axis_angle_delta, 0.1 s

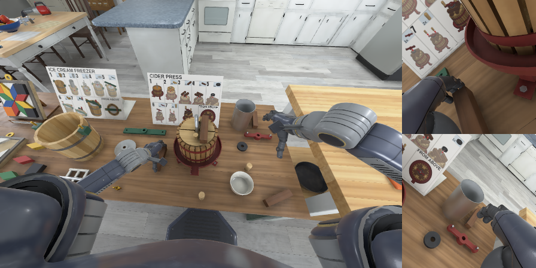R 402 -225 263, 0 0 -100, 100 9 0, 96, tips 15 -33 109, 21 127 109, 5 127 111, -13 128 107, -30 123 86. L 388 242 37, 0 -1 -100, -100 7 0, 96, tips 17 23 117, 21 -119 118, 4 -118 120, -12 -109 120, -28 -105 102. Base. Head 5 54. Camera 105 6 671, 58 5 -81, 9 -100 0

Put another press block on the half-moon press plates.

right position: -0.1 0.0 0.0; thumb: 0.0 0.0 0.0; index: 0.0 0.0 0.1; middle: 0.0 0.0 0.0; ring: 0.0 0.0 0.0; little: 0.0 0.0 0.0
left position: 0.3 -0.6 3.5; rotation: -0.02 0.24 0.97 0.4; thumb: -0.3 -0.8 0.3; index: 0.0 1.5 0.6; middle: 0.0 1.0 0.2; ring: 0.0 0.0 0.0; little: 0.0 -0.2 0.0
base: 0.0 0.0 0.0
head: -0.1 0.0
